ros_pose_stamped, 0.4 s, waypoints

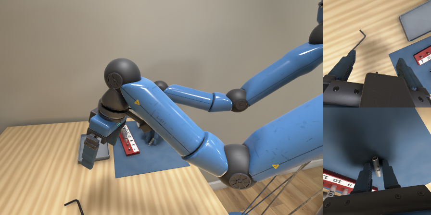R 615 25 15, -1 21 -98, -100 -4 0, 26. L 637 314 154, 29 5 -96, 9 -100 -3, 94. Camera 363 608 470, 32 -85 -42, -92 -39 8
right_pose: {position: {x: 0.6151, y: 0.0251, z: 0.0153}, orientation: {x: -0.716, y: 0.690, z: 0.075, w: 0.073}}
right_gripper: {position: 0.0262}
left_pose: {position: {x: 0.6370, y: 0.3135, z: 0.1538}, orientation: {x: -0.988, y: -0.044, z: -0.148, w: 0.020}}
left_gripper: {position: 0.0940}

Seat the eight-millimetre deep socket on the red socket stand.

right_pose: {position: {x: 0.6151, y: 0.0261, z: 0.0166}, orientation: {x: -0.716, y: 0.690, z: 0.075, w: 0.073}}
right_gripper: {position: 0.0002}
left_pose: {position: {x: 0.6363, y: 0.3138, z: 0.1543}, orientation: {x: -0.988, y: -0.043, z: -0.145, w: 0.020}}
